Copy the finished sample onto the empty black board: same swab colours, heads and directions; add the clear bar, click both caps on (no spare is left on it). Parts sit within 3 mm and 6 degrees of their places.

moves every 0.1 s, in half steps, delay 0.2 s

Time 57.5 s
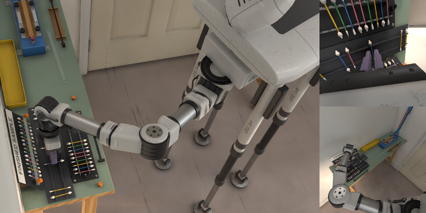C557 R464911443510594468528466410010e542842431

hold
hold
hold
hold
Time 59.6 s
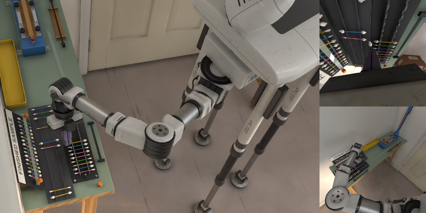C557 R476903459510594467578513562001e545836430

R523510533489392537500
R520518530490396535500
R513520520491420529500
R506516511494448519500
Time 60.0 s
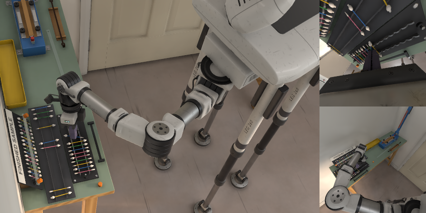C557 R481904467510594467499533594001e545835431

R501510503496474509500
R500504500499490502500
hold
hold
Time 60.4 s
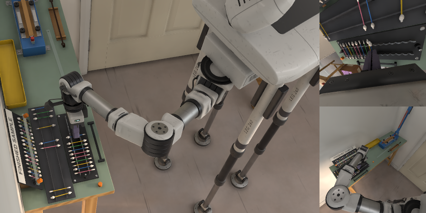C557 R482907468510594466473535590001e545835431

R500512500
R500524500
R500526500e494518500
R500518500e496516499
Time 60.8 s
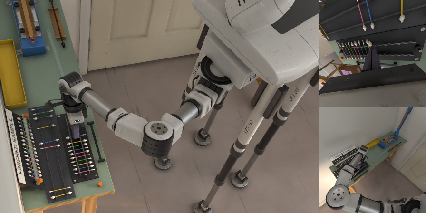C557 R482908468511594467473535590001e544836431

hold
R498504499500500500510
R498502499500500500507
hold
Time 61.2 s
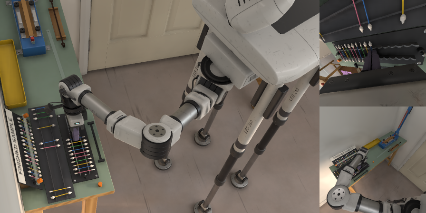C557 R482911468511594467474535590001e544839431

hold
R502498501
R500486504
R497476507500502500500
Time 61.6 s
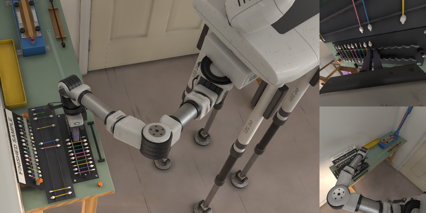C557 R482912468511594467474535590006e543839431

R497472503500514494500
R497476492503534488504
R495480470507564477500
R490486449511590468500
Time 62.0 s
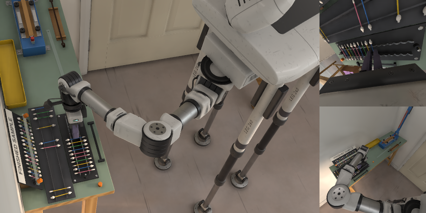C557 R481907468511594466485535592006e544836432

R489492437513604462500
R488496435513608462500
R486498434513608462500
R486500432511608463500
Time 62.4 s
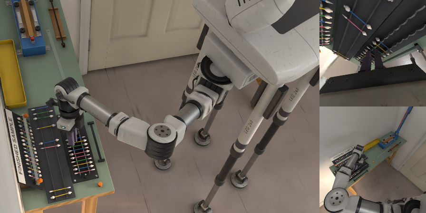C557 R479905459511594467546525585010e547836429

R488502433512610464500
R488500433513610462500
R488500433511608461500
R486500434511608463500
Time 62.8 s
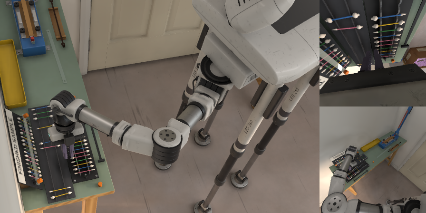C557 R477905445510594467596500529010e551836426

R488500433512608464500
R488500433513610462500
R488502435511610461500
R488504439510604465500
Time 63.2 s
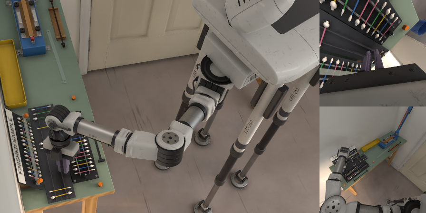C557 R474904431510594467586475455010e554837425

R492510456509582473500
R495514474505554483500
R497510490502528490500
R499504497
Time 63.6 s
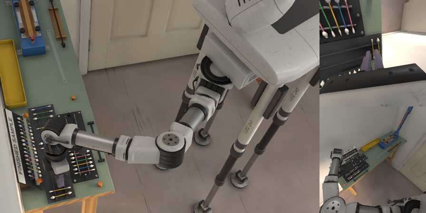C557 R472906420510594468534466412010e554838424

hold
hold
R501514496
R504526491
R504528491
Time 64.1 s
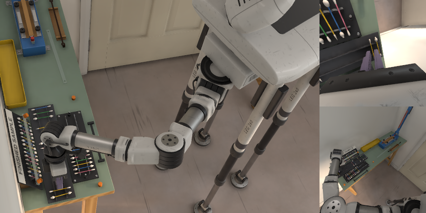C557 R472907420510594467526466410010e554839424

R503520493
hold
hold
R500500500
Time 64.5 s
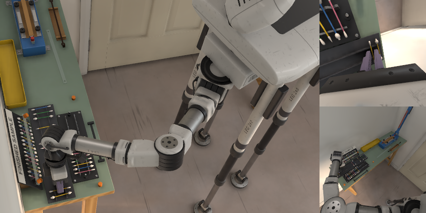C557 R472912418510594467526466410010e554841423

R500500500500500500490
hold
hold
hold
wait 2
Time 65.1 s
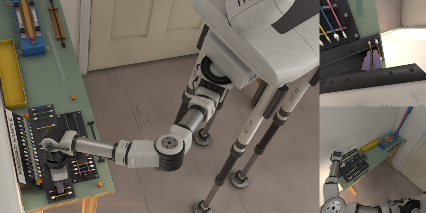C557 R472912418510594467526466410001e554841423

R500492500
R500480500
R499470504
R501468509
R504474532
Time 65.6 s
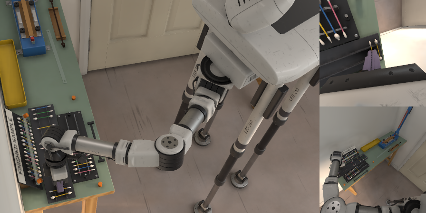C557 R472910418510594467526465410001e555840423

R511484565
R512490589
R513496596e491494507
R515500597e485498509
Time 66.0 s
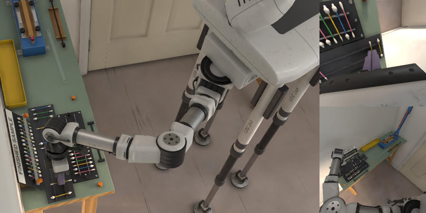C557 R473905424510594467526466410001e555837424

R514502598502498501500e480500511
R514500598
R515500597
R515502597
